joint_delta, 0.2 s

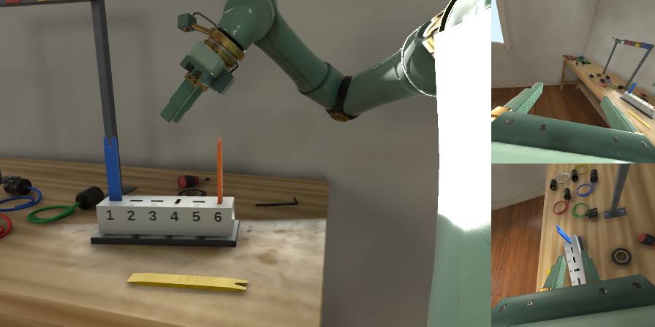R joints 59 59 -29 127 -149 106 11, 514 -267 207, 60 21 -77, 16 -98 -14, 30. L joints -11 46 65 125 -98 77 -47, 403 455 302, 89 -42 -16, -43 -90 -2, 110. Torso joints 278. Camera 252 254 266, 24 -94 -25, -97 -25 0

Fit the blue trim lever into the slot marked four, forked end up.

R692416316381478598448500 L501501503500502502500500 T499
